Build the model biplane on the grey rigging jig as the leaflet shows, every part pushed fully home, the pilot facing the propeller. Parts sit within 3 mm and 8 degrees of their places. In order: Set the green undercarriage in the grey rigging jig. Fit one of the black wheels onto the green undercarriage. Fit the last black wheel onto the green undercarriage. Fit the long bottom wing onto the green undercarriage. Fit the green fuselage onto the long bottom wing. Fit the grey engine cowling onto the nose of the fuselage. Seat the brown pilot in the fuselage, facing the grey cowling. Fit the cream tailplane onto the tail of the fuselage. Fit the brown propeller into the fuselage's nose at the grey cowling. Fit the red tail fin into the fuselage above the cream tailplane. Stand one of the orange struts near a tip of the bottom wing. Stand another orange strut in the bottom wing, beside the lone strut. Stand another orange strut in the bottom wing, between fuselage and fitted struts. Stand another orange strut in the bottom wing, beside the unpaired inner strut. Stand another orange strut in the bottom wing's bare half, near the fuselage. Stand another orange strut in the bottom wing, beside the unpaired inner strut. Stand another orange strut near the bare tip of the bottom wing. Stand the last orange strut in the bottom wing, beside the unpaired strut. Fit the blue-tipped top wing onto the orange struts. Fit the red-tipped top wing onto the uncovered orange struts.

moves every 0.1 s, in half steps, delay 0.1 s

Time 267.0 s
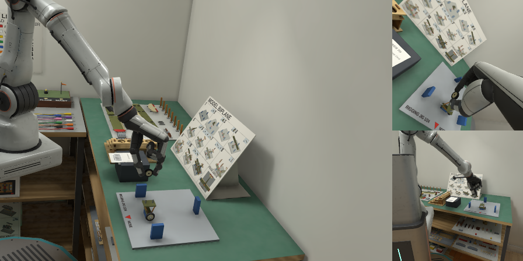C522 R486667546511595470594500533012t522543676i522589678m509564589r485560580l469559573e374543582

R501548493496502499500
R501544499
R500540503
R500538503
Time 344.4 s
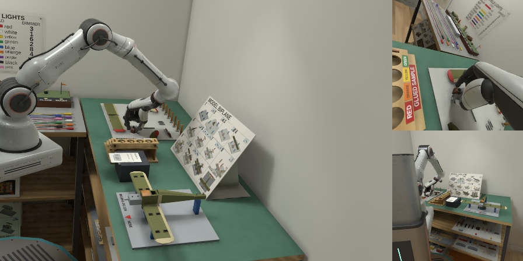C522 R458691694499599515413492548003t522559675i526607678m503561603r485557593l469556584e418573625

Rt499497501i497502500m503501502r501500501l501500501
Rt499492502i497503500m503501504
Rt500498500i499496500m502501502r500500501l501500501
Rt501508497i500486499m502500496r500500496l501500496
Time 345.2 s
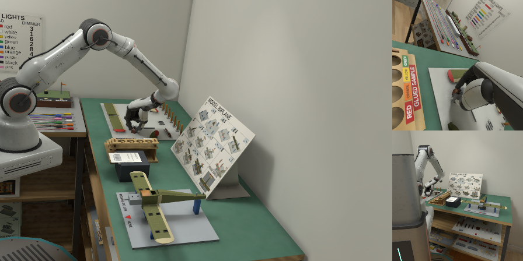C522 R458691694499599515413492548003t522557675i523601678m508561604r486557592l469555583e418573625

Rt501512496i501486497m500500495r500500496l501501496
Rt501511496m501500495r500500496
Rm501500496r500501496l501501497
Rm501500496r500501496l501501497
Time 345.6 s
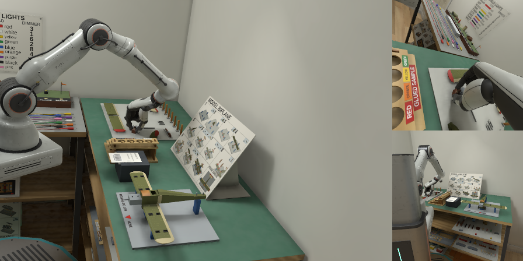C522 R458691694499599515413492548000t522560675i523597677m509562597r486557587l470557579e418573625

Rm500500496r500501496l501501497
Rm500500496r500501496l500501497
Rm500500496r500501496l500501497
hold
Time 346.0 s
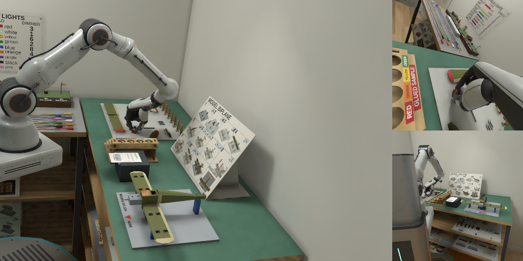C522 R458691694499599515413492548000t522560675i523597677m509562592r486559582l469558575e418573625

Rm500501497r499502498l500501498
Rt501508497i500492498m500502498r499502498
Rt501507498i500492499
Ri501493499r500501499
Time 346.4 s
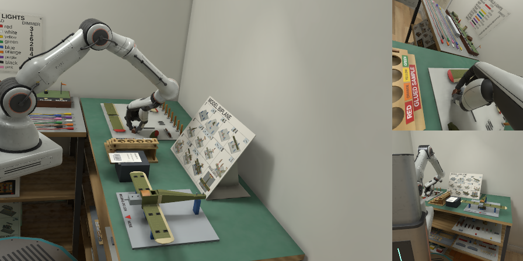C522 R458691694499599515413492548000t522560675i522597677m509564589r485560580l469559573e418573625

Rt501506498i501493499
Rt501505499i501494499r500501499
Rt500504499i500496499
R499496499t500502500i500498500
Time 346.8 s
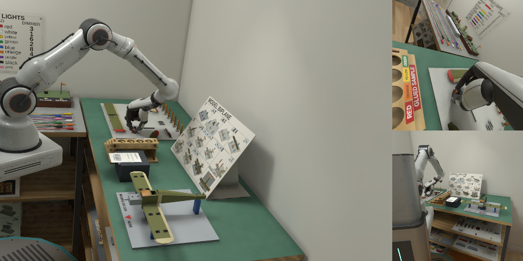C522 R458691694499599515413492548000t522559675i522597677m509564589r486561579l469559572e418573625

R499484499t500501500i500499500m500500501r500500501
R499470499t500501500i499500500m500500503r500499502l501499502
R499464499t500501500m500499504r500499503l501498503
R499468499t499500500i500501500m500499505r500499504l501498504
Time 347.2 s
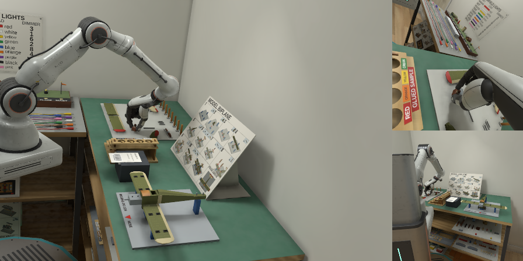C522 R458686694500599515413492548001t522558676i521598678m509563592r486560582l469558574e417571623

R499480499m500499505r500499505l501499504
Rt500499500m500499505r500499505l501499504
Rt500487500m500500505r500499504l501499503
Rm500500504r500499503l500499503
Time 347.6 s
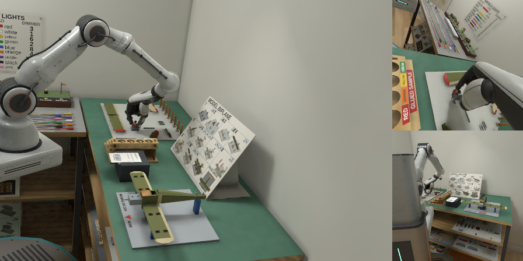C522 R458684694500599515413492548005t521555676i522599678m509562599r486558588l470556580e416570623

Rt500489500i500490500m500500507r500498505l500499505
Rt500495501m500499505l500500502
Rt501492500i500499500m500500503r500500503l501500503
Rt500487500i499510500m500501501
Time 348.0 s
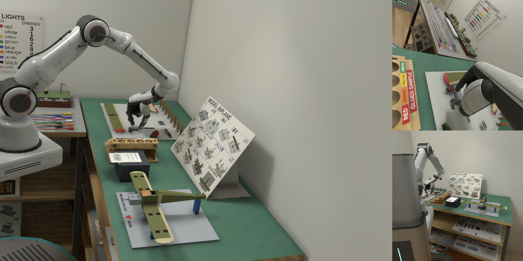C522 R458684694499599515413492548013t521542677i522592678m509561605r486557593l470556583e416570623

Rt500488500i499511500
hold
hold
Ri500501500
hold
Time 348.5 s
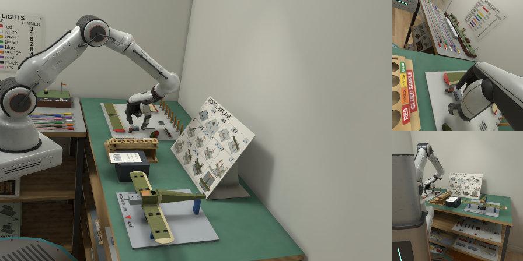C522 R458684694499599515413492548031t521530677i521603678m509562605r486557594l470555585e416570623

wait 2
Rt500505500i500496500
Rt500510500i500490500
Rt500512500i500488500
Rt500501500i500498500
Rt501506499i501494499m500500498r500500498l500500498
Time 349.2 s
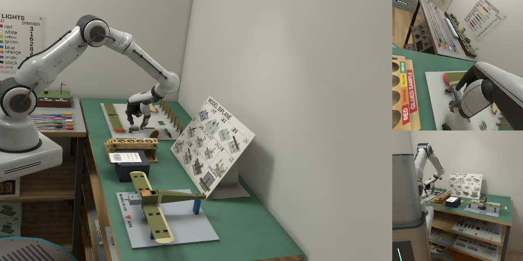C522 R458684694499599515413492548016t521541677i521593678m509562605r486557594l470555585e416570623

Rt500502500i500496500m499500500r499500500l500500499
Rt500503499i500496499
Rt500498500i500501500r500500501l500500501
Rt500501500i500498500
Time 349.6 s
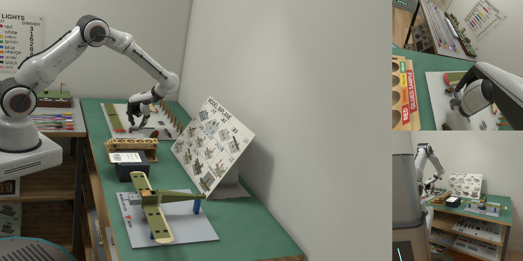C522 R458684694499599515413492548013t521542676i522590677m509562605r486557593l469555584e416570623

Rt501507499i501492499m500500497r500501497l501500498
Rt501514497i501486496m500500495r500500496l501501496
Rt500498501i499502501m500500501r500500501l500500501
Rt499494502i498508502m500500503
hold
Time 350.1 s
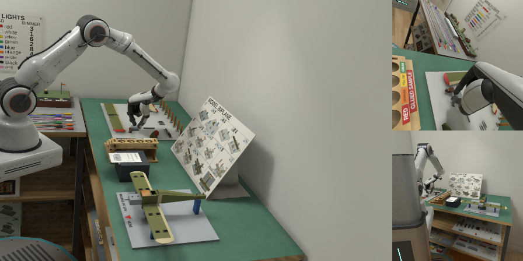C522 R458684694499599515413492548004t522548676i522584677m509562603r486557592l470556583e416570623

Ri500503500
Rl501500500
hold
R500494497m499499500
R500484497
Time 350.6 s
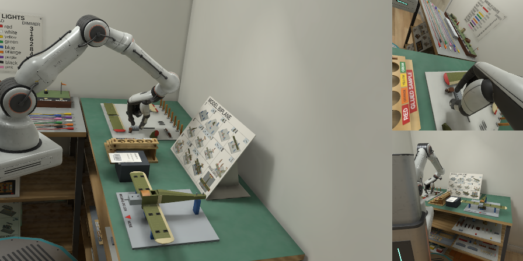C522 R458683694499599515413492548011t521543677i522589678m509562605r486557594l470556585e416570623

R499472499
R499464499i500501501
R500462500
R500466500i501501500m499500500
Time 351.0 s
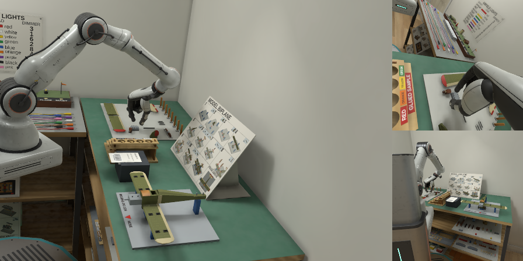C522 R458676694500599516413492548011t521543677i523589678m508562605r486557594l470556585e414568622

R499476499
R499488499
Ri500501500m499500500
hold
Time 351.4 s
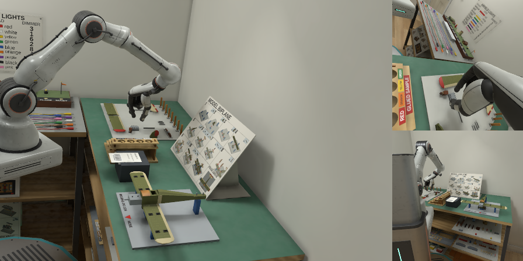C522 R458674694499599515413492548011t521543677i524589678m507562606r486557594l470556585e413567621

Ri501501500m499500500
Rt500499500i501502501m498500500
Rt500489502i500514503
Rt500474503i499532503
Rt500456501i499541501
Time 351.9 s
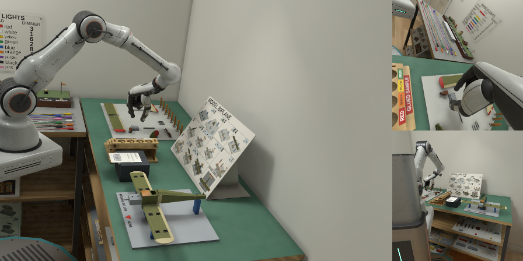C522 R458674694499599515413492548032t521531679i525605681m505562606r486557594l470556585e413567621

Rt500455497i500539497
Ri500526495
Rt500486496i500513496
hold
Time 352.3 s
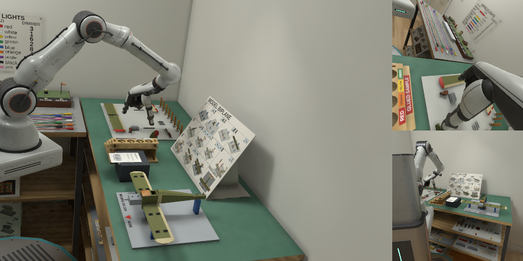C522 R458674694499599515413492548095t521486676i525644678m505562606r486557594l470556585e413567621

hold
Rt500499500m501500500
hold
Ri499506498
hold
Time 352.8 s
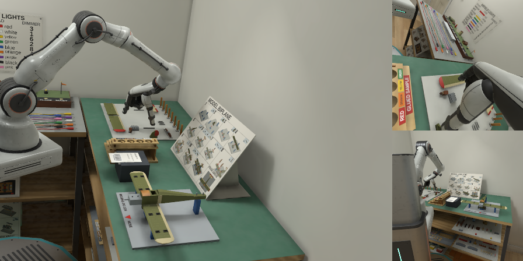C522 R458674694499599515413492548097t521484675i525643678m506562606r486557594l470556585e413567621

Ri498505498m501500500
Rt500507502i498497501m502500500
Rt500513502i498492501
Rt500515501i499489500
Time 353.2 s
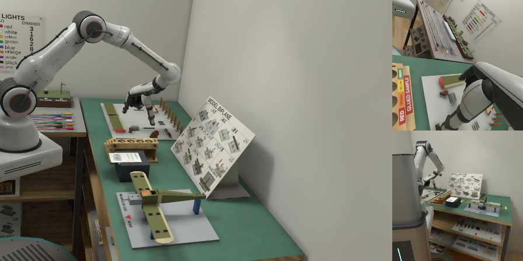C522 R458674694499599515413492548093t521488676i523643678m507562606r486557594l470556585e413567621

Rt500511500i500489500
Rt500509499i499490499m501500500
Rt500511500i499489500
Rt500511500i499489500
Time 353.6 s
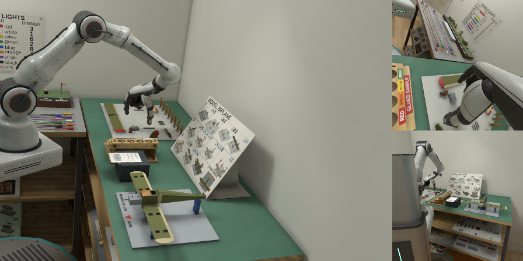C522 R458674694499599515413492548068t521505677i521627678m508562606r486557594l470556585e413567621

Rt500511500i500488500
Rt500509499i500489494
Rt500509495i500488486
Rt500509489i502488480
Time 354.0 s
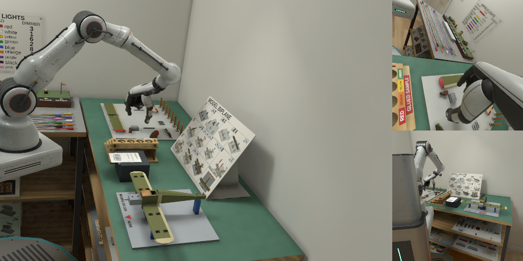C522 R458674694499599515413492548046t521519676i521610674m509562606r486557594l470556585e413567621

Rt501509483i502490485
Rt500503491i501497494
Rt501505490i500498499
Rt501505494
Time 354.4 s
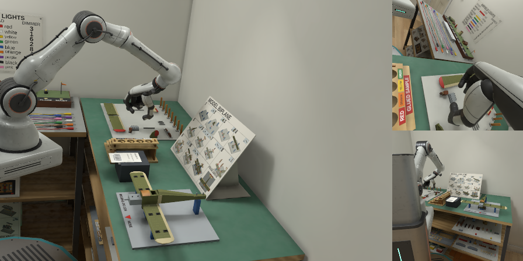C522 R458674694499599515413492548031t522529661i523599657m509562606r486557594l470556585e413567621

Ri500498500
Rt501503499
hold
Rt500500501i501497499m500500499l500500499
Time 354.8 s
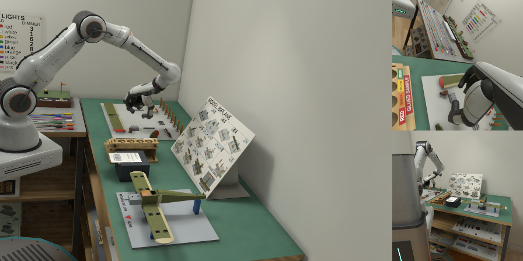C522 R458674694499599515413492548024t523534655i524598657m509562606r486557594l470556585e413567621

Rt500501500i500500499m501500500l501500500
Rt500501499i500501500m500500501l501500500
Rm500500501l500500501
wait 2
R499504504499506501500
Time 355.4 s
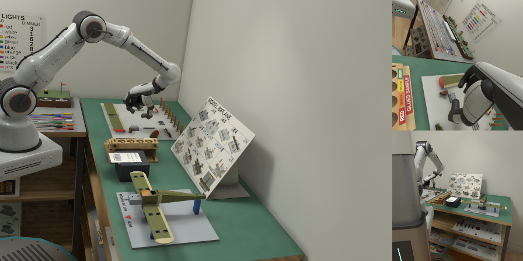C522 R458674694499599515413492548023t524536654i524598656m509562606r486557594l470555585e413567621

R497510508496514504500
R494516514490522507500
R493520518489530508500
R493524521489532508500
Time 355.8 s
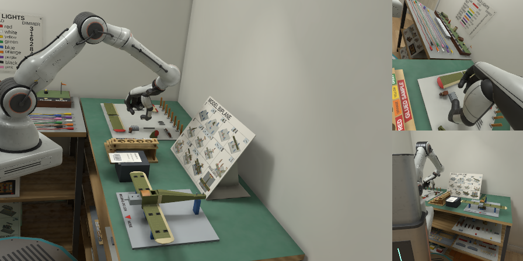C522 R458677697496600509422491562023t524536654i524598656m509562606r486557594l470556585e414568623

R494524520489532508500
R496524521489534508500
R494524520490534507500
R494524520490534507500
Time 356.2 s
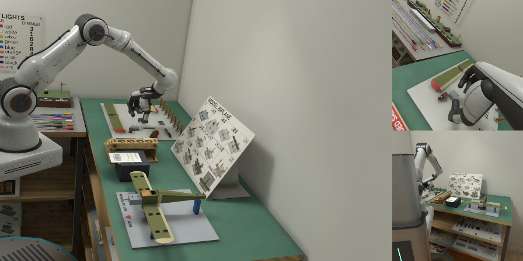C522 R456683702490599500441494580023t524536654i524598656m509562606r486557594l470556585e414570625

R494524520490532507500
R494524520490532507500
R493522518490530507500
R496518513493522504500
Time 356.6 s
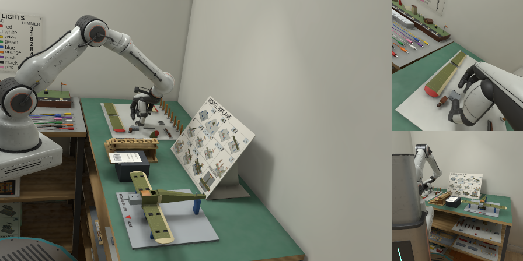C522 R455688706482598494462498592023t524536654i524598656m509562606r486557594l470556585e415572627

R497516508497516503500
R497510503
hold
hold
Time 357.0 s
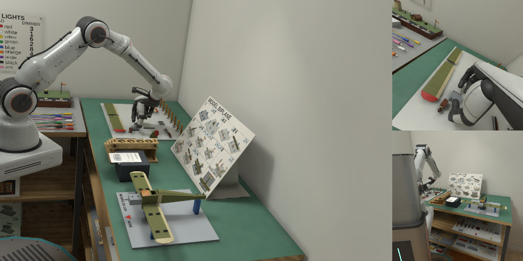C522 R454691707480598494468499595023t524536654i524598656m509562606r486557594l470556585e415572628

hold
R501514499499500499500
R503528500
R500530500
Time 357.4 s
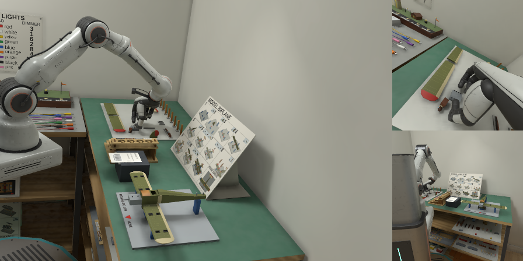C522 R455694707481598493468500595023t524536654i524598656m509562606r486557594l470556585e416574629

R499520499
R500510497
hold
hold
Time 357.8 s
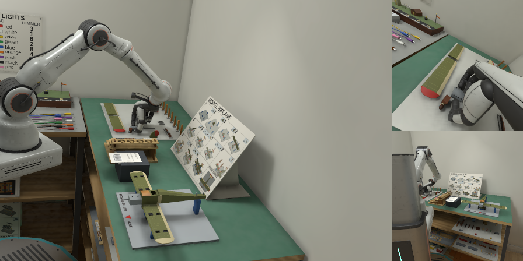C522 R455697707481598493468500595023t524536654i524598656m509562606r486557594l470556585e417575629

R499498499t500503500i500497500
Rt501505500i501495500
hold
Ri500495500
Rt500502500i500495500
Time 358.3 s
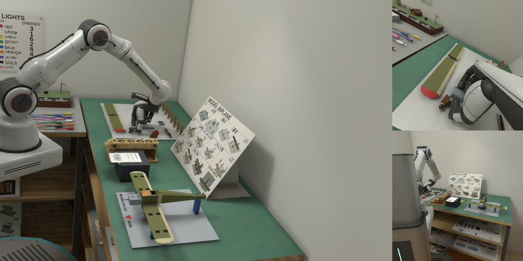C522 R455697707481598493468500595016t524540654i525593656m509562606r486557594l470556585e417575629

Rt500498500i499500500
Rt500500499i501498499m500500499r500500499l501500499
Rt500503498i501496497m500500495r500500496l501500496
Rt500506498i501493497
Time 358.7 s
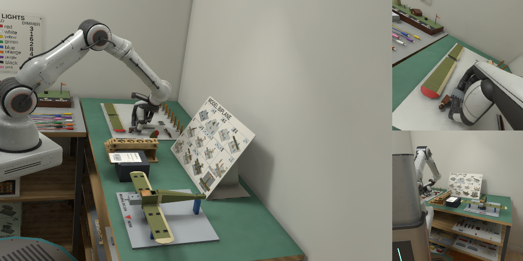C522 R455697707481598493468500595015t524540654i525590656m509562604r486557592l470556583e417575629

Rt500503499i500497499m500500495r500500496l501501496
Rt500504500i500496500m500500495r500500496l501501496
Rt501504499r500500496
Rt501505499i501495499m500500496r500501496l500501497
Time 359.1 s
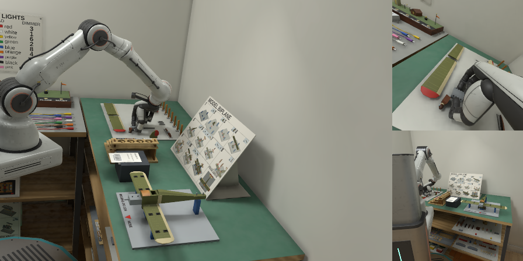C522 R455697707481598493468500595014t524540654i525590656m509562597r486557587l470557578e417575629

R499498499m500501496l500501497
R499484499
R499466499t501507498i501493498m500501498r499502498l500501498
R499440499
